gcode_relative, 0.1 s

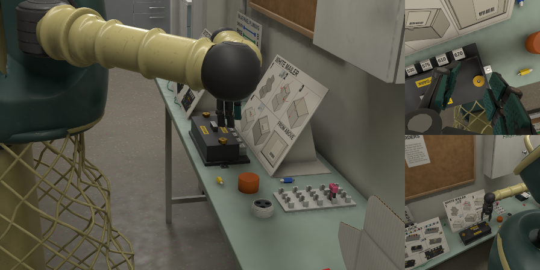R 555 -71 997, 10 3 -99, -48 -87 -8, 50. Camera 316 -1484 1532, 10 92 -38, 99 -10 2

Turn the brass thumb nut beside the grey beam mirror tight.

G91 G1 X5.6 Y2.3 Z7.5 A-0.2 B-1.0 C3.3 S49.7
